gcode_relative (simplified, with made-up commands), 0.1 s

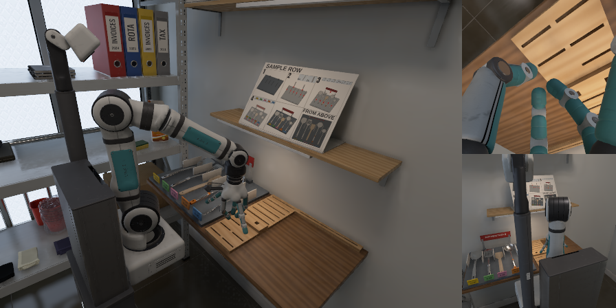R 360 -132 134, 0 0 -100, 100 0 0, 18, tips 0 -17 147, 111 -36 131, 10 14 147, -11 14 147, -111 -37 130. Base. Camera -200 -707 748, 62 67 -41, 75 -66 6

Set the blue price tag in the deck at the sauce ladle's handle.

M2
